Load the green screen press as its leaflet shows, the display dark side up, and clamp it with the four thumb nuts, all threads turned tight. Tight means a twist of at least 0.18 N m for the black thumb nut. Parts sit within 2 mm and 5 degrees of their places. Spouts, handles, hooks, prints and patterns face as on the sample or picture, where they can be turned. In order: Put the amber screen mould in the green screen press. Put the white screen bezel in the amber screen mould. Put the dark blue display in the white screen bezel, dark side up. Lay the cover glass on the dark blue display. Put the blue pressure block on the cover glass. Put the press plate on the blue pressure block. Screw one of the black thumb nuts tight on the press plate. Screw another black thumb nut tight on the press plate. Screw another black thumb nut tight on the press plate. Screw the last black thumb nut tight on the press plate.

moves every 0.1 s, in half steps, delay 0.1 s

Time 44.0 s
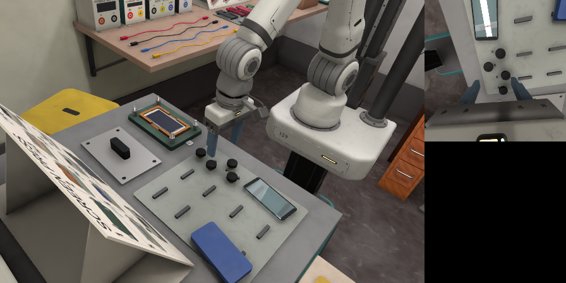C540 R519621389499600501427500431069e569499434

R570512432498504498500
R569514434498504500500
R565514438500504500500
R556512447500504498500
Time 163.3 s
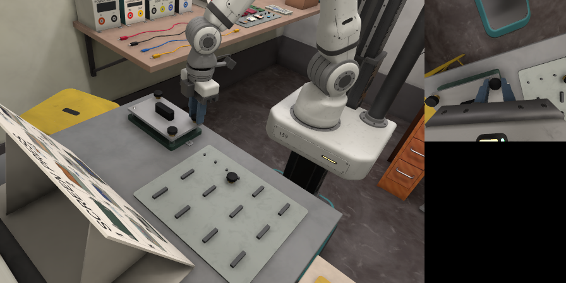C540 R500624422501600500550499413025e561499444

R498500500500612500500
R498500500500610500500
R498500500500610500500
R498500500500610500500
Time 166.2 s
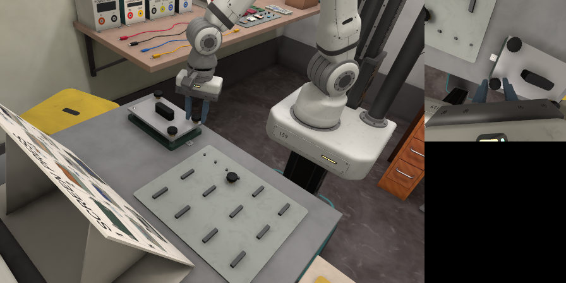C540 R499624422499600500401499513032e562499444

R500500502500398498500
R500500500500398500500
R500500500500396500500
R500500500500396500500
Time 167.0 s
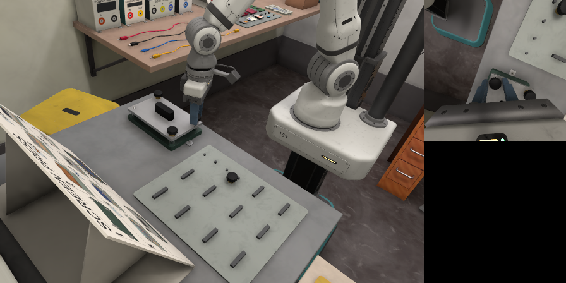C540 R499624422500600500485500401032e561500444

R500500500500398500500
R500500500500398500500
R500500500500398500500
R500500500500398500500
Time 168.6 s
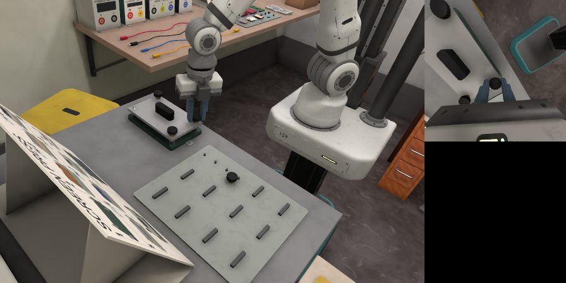C540 R499624422500600500596500529025e561499444

R500500500500600500500
R500500500500602500500
R500500500500602500500
R500500500500602500500
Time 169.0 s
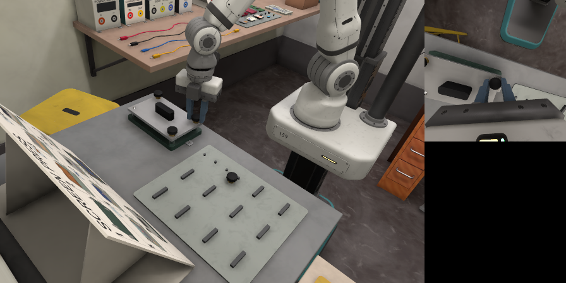C540 R499624422501600500591499458025e561500444

R500500500500602500500
R500500500500602500500
R500500500500600500500
R500500500500600500500
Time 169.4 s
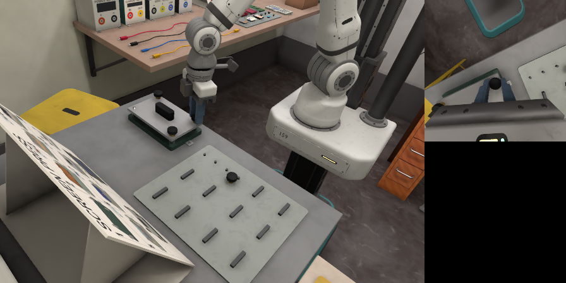C540 R499624422501600500536499407025e561500444

R500500500500602500500
R500500500500602500500
R500500500500602500500
R500500500500602500500
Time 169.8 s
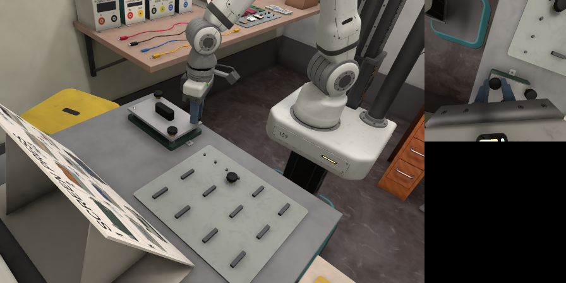C540 R499624422500600499462499408025e561499444

R500500500500602500500
R500500500500602500500
R500500500500602500500
R500502500500602500500
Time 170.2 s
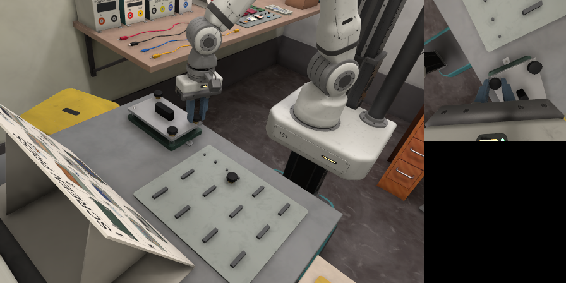C540 R499624422500600499408500461025e562499444

R500502500500602500500
R500502500500600500500
R500502500500602500500
R500502500500598500500
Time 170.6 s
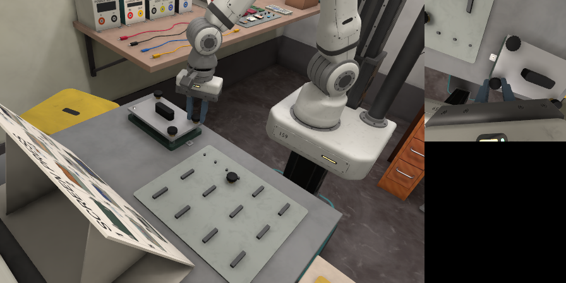C540 R499624422500600500406500535025e562499444

R500500500500462500500
hold
R500500500500454500500
hold
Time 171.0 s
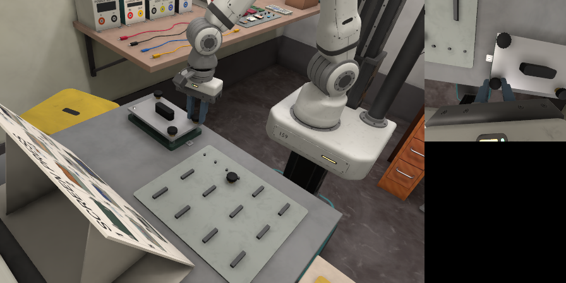C540 R499624422500600500409500540025e562499444

hold
R500500500500510500490
R500500500500522500500
R500500500500526500500
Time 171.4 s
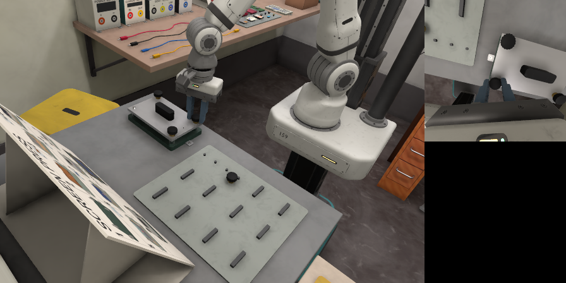C540 R499624422500600500408500539025e562499444

R500500500500522500500
R500500500500514500500
hold
hold
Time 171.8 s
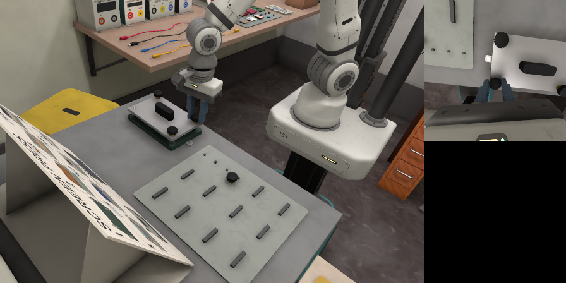C540 R499624422500600500413500550025e562499444

R500498500500504500510
R500498500500504500509
R500496500
R500494500500502500500
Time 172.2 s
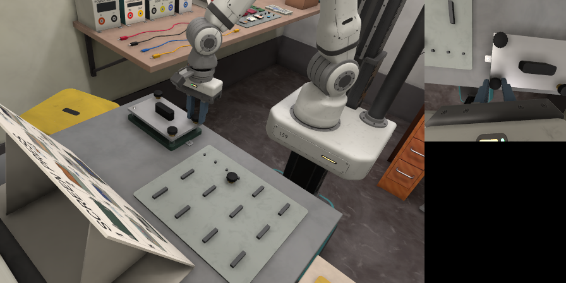C540 R499624422500600500414500552031e562499444

R500492500
R500488500
R500484500
R500482500500498500500
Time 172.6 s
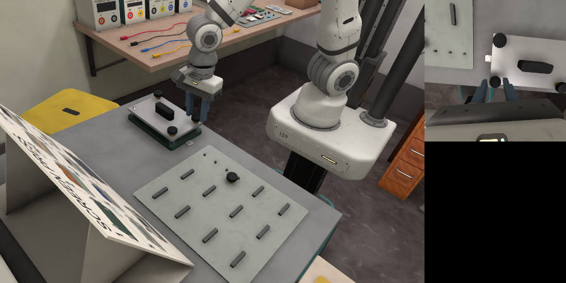C540 R499622422500600500415500552034e563499444

R504480496500492500500
R505482490500482500500
R508488481500464500500
R514492475500448500503
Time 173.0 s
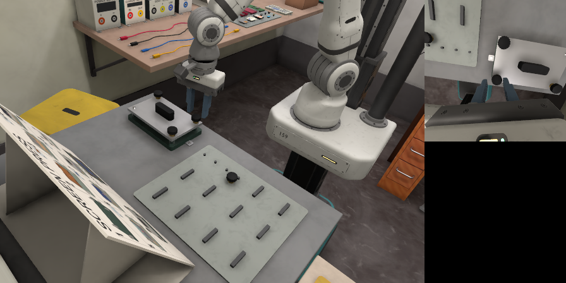C540 R500618421500600500410500543034e566498445

R519494466500432500500
R521498460500420500500
R522502456500412500500
R526504452500406500500
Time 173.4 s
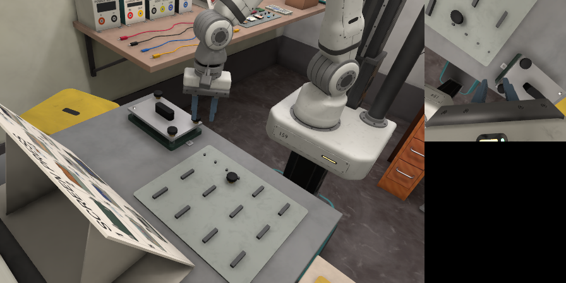C540 R504617413499600500401499490034e568497443

R526506452500404500500
R526510452500404498500
R524510452500402498500
R524510450500402500500
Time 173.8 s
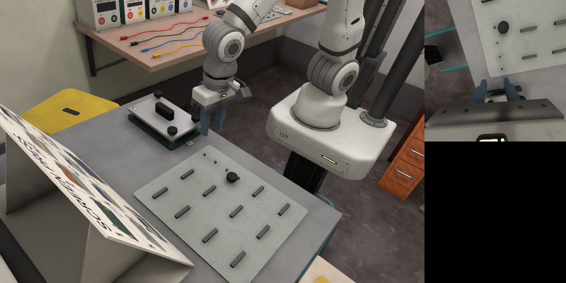C540 R510619402500600500433500426037e569498439

R526512452500404500500
R526514452500404500500
R526514452500402500500
R526512452500402500500
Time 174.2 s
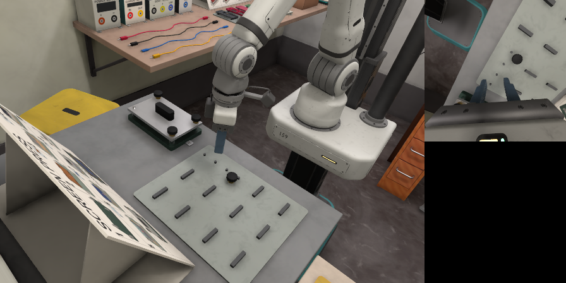C540 R516622392500600500500500400037e569499434

R524512454500406498500
R522512456500412498500
R519510462500424500500
R515508469500438500500
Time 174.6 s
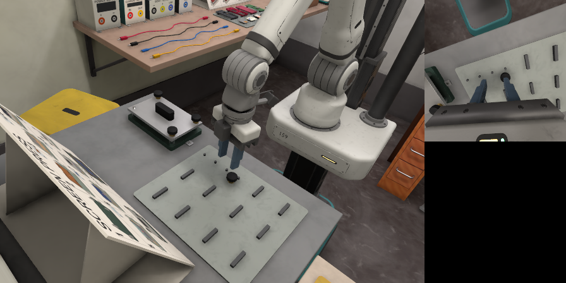C540 R521624382500600500564500423037e568500429

R512508477500454500500
R509506485498468500500
R505502492498482500500
R504500496500490500500
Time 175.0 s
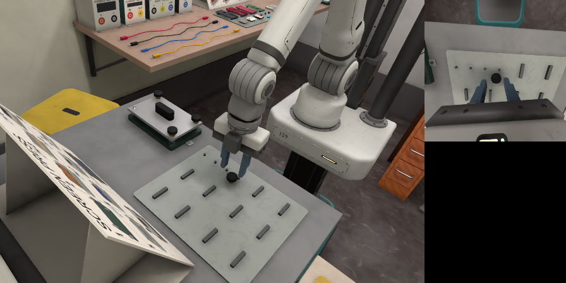C540 R523626377500600500585500447037e568501426

hold
R500500500
hold
hold
hold
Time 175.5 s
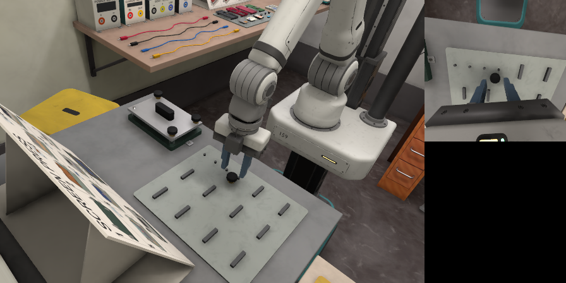C540 R524626377500600500586500449037e568501425

R500506502
R500512502
R500518502
R500520500
R500520500
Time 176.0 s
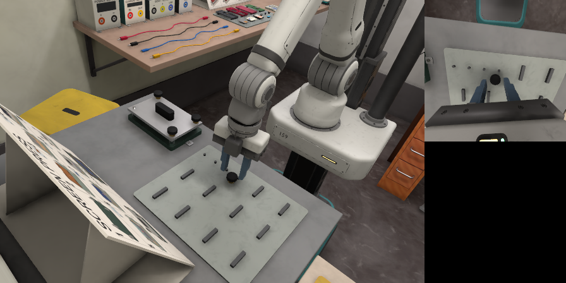C540 R524628377500600500586500449037e567502424

R500516500
R500512500
R500508500
R500504500
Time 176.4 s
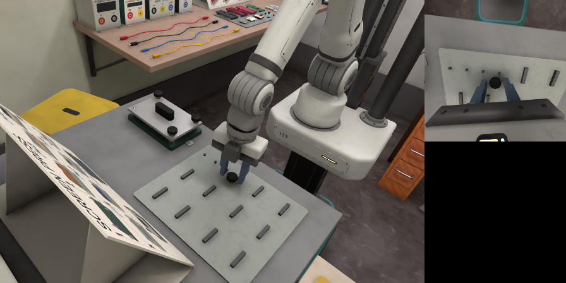C540 R524632377500600500586500449037e565503422

hold
R500500500500500498482
hold
hold
